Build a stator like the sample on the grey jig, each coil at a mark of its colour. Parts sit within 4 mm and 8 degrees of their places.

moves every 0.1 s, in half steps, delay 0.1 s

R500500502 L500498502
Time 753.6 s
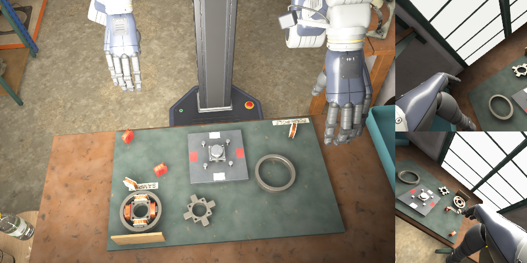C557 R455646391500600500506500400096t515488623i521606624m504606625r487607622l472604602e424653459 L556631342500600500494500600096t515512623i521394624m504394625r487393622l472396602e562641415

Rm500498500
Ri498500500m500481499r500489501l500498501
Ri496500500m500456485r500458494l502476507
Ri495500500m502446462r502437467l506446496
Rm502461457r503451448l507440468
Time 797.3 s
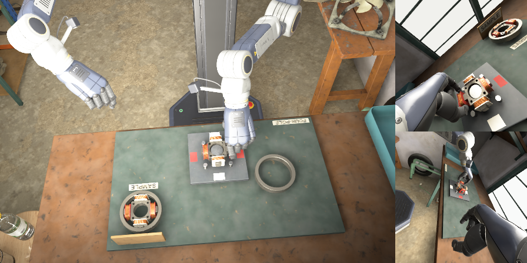C557 R427669383500600500590500456027t515518624i514576625m506544574r490540566l478540559e392621468 L513692358501600499494501600016t514474624i514431625m507455563r490457556l478458551e555658448

L492500502
L496500502
hold
hold
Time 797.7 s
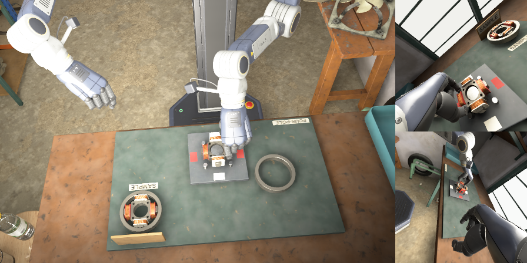C557 R427669383500600500590500456027t515518624i514576625m506544574r490540566l478540559e392621468 L512692358501600499494501600016t514474624i514431625m507455563r490457556l478458551e555658447

L500500502t501489498i502511498
Lt500501500i500501500
L500500502t500501500i500499500
Lt500502500i500497500
Lt500503500i500496500
Lt501506500i500494500m500501503r500501502l500501501
Li501494500m500501507r501503503l500500503
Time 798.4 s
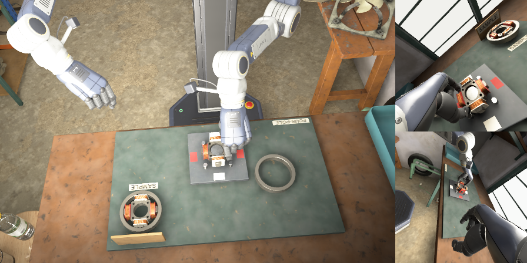C557 R427669383500600500590500456027t515518624i514576625m506544574r490540566l478540559e392621468 L511692358501600499494501600022t513478624i514427625m507455563r490457556l478458551e555658447

L502492500t501503500m500501508r500502506l500501503
L504482500t501501500i501501500m500500506r500501504l501502506
L510466498i500502500m500500505r500500503
L520454496r500500502l500500503
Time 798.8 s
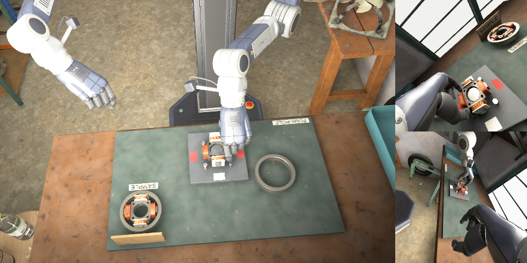C557 R427669383500600500590500456027t515518624i514576625m506544574r490540566l478540559e392621468 L512690357501600499495501600027t514482624i515423625m507457571r490460562l478461557e554658447

L536458487r500500502l500500502
L554474479r500500502
L573490471r500500502
L587502465500500502500r500500502
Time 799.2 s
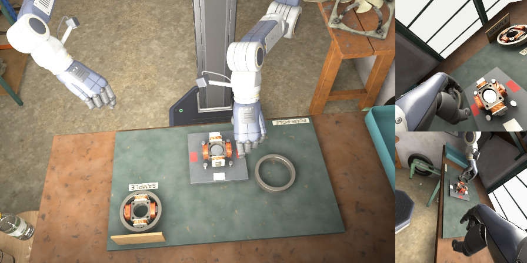C557 R427669383500600500590500456027t515518624i514576625m506544574r490540566l478540559e392621468 L521683353501600499495501600027t515482624i515424625m507457574r490460564l478461559e555658445

L585516467
L575528471
L554528479
L534520489
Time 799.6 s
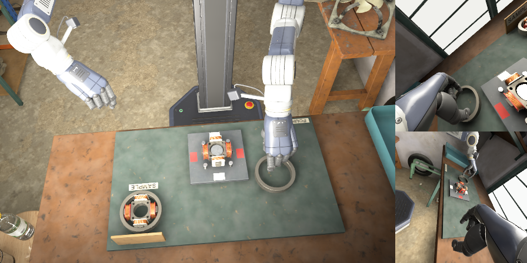C557 R427669383500600500590500456027t515518624i514576625m506544574r490540566l478540559e392621468 L538687346500600500494500600027t515482624i515424625m507457574r490460566l478461559e558658444

L516512496
L506504500
hold
hold
L502498502
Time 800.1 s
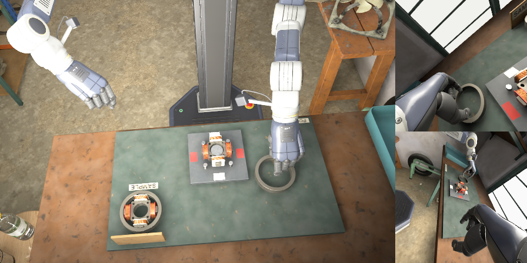C557 R427669383500600500590500456027t515518624i514576625m506544574r490540566l478540559e392621468 L541689345500600499494501600027t515482624i515424625m507457574r490460566l478461559e559658445

Lt500503501i500495500m499499502
Lt500518501i501479498m499493518r500500506l501501503
Lt499535495i503464492m498466538r498485535l501500519
Lt500544485i505458485m497436535r495447548l496473543
Lt500535482i505472487m498426514r496415529l489432534
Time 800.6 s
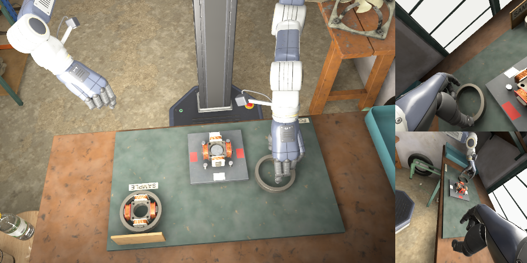C557 R427669383500600500590500456027t515518624i514576625m506544574r490540566l478540559e392621468 L541689345500600499494501600077t514508623i517395621m504437606r489455591l480463573e559658445

Lt498519486i503482489m501451497r500431505l490421504
Lt501507494m501478494l494446484
Lt501503497m501491496r501486492l501479485
Lt501499501i500502502m500498501r500497499l502496496
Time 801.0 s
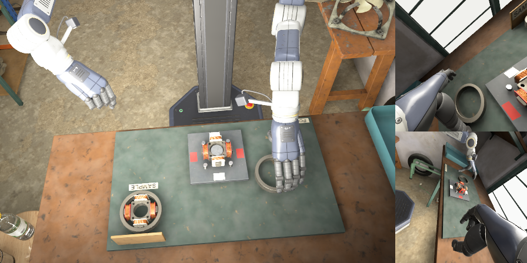C557 R427669383500600500590500456027t515518624i514576625m506544574r490540566l478540559e392621468 L541689345500600499494501600096t514535607i521371608m504374610r488376609l468381590e559658445

L502504502t500496504i500505505m500503504r500503503l503502502
L502508502i500506505r500504504l501501502
L502520502t500495504i500506504m500505503r500504503l501501502
L502530502i500502501m500501500r500502502
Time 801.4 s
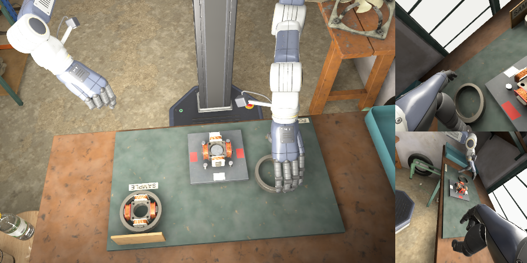C557 R427669383500600500590500456027t515518624i514576625m506544574r490540566l478540559e392621468 L541691345500600499494501600096t515532611i521376612m504375614r487376610l471380590e559658445

L502536502t500494503i500504502m500502500
L502538502500498500500t500499501i500502502m500503503r500502502l500502502
L502530502t500498501i500504503r500505504l500504504
L502518502t500499501i500503503m500504504r500505504
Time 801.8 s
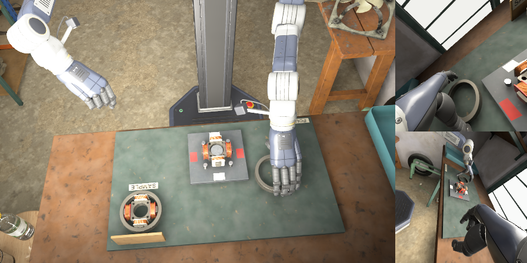C557 R427669383500600500590500456027t515518624i514576625m506544574r490540566l478540559e392621468 L541699345500600500494500600096t515528614i521380615m504379616r488378612l471382592e559658446

L502508502i500505503m500505503r500506504l501505504
L502502502500500502500t500499501i500505503m500505503r500506504l501505504
Lt500498501i500505503m500505503r500506503l500505504
Lt500496502i501499499m500505503r500506503l500505504
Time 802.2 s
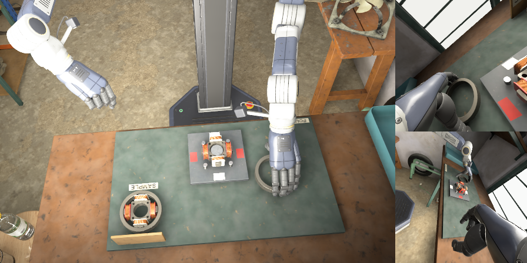C557 R427669383500600500590500456027t515518624i514576625m506544574r490540566l478540559e392621468 L541701345500600500494500600096t515526615i521385618m504384620r488386618l472389597e559658446

Lt500495503m500499500r500506503l500504503
Lt500496503i500498499m500499499r499500500l500507505
Lt500496503i500498499r500499499
Lt500496502
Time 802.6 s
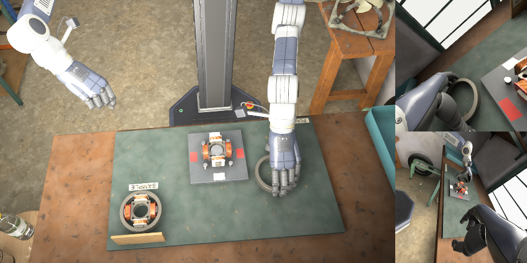C557 R427669383500600500590500456027t515518624i514576625m506544574r490540566l478540559e392621468 L541701344500600500494500600096t515520619i521383617m504384620r487389619l472396602e559658446

Lt500494503
Lt500494503
hold
Lt501495502l500497498
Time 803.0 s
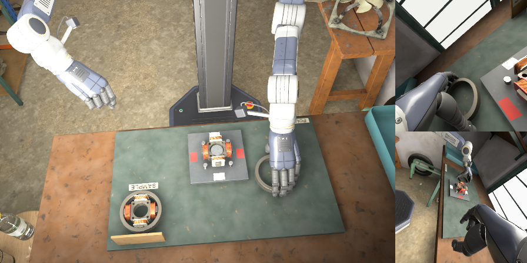C557 R427669383500600500590500456027t515518624i514576625m506544574r490540566l478540559e392621468 L541701345500600500494500600096t515514622i521382617m504384620r487388619l472398604e559658446

Lt500495502
Ll500497498
Ll500498499
Lt500494501l500498499
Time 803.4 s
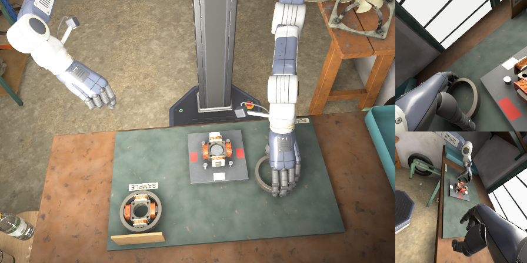C557 R427669383500600500590500456027t515518624i514576625m506544574r490540566l478540559e392621468 L541701345500600500494500600096t515508624i521382617m504384620r487388619l472394601e559658446

hold
Lt500501500
Lt500498501i500504502m500503501l500497498
Lt500483503i499510504m500507502r500503501
Lt501468502i499515505m500510502r500504501
L502492502r500505502
L502482502t501468502i499517506m500514504l500504503
